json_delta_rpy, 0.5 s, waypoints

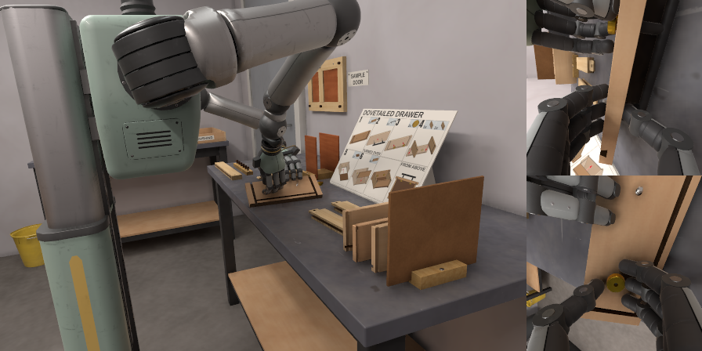R 381 257 861, 7 52 -85, 19 -84 -50, 23, tips 0 -21 145, 23 14 147, 0 20 146, -23 15 147. L 476 287 854, -8 -88 -47, -1 47 -88, 12, tips 0 16 144, 23 -13 146, 0 -14 146, -23 -16 145. Base. Camera 41 -772 1141, 29 93 -22, 95 -32 -7

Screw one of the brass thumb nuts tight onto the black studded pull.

{"right": {"position": {"x": 1.3, "y": -0.9, "z": -2.8}, "rotation": {"roll": -0.6, "pitch": -0.1, "yaw": -0.2}, "grip": 0.00, "thumb": {"thumb_x": 0.0, "thumb_y": 21.0, "thumb_z": -9.0}, "index": {"index_x": 0.0, "index_y": -11.1, "index_z": -4.5}, "middle": {"middle_x": 0.0, "middle_y": -11.7, "middle_z": -3.8}, "ring": {"ring_x": 0.0, "ring_y": -11.0, "ring_z": -4.5}}, "left": {"position": {"x": -0.1, "y": -0.1, "z": 0.4}, "rotation": {"roll": 0.0, "pitch": 0.3, "yaw": 0.4}, "grip": 0.00, "thumb": {"thumb_x": 0.0, "thumb_y": -21.4, "thumb_z": -10.5}, "index": {"index_x": 0.0, "index_y": 6.0, "index_z": -2.7}, "middle": {"middle_x": 0.0, "middle_y": 11.4, "middle_z": -4.3}, "ring": {"ring_x": 0.0, "ring_y": 16.8, "ring_z": -7.3}}, "base": {"forward": 0.3, "left": -0.1, "turn_left": 0.0}}
